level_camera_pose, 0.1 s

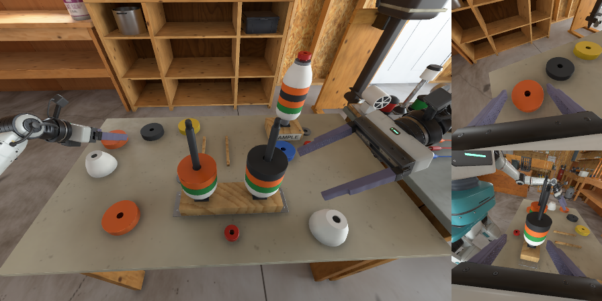R 194 309 235, -85 52 -11, -13 -1 99, 107. L -443 449 513, 19 70 69, 97 0 -26, 107. Base. Head 0 46. Camera 490, 0 72 69, 100 0 0
R549577309415552489487499599107 L389612378519570569597500474107 B500500500 E500500

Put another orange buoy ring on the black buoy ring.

R558586303421560485481500598107 L390615379518570569597500474107
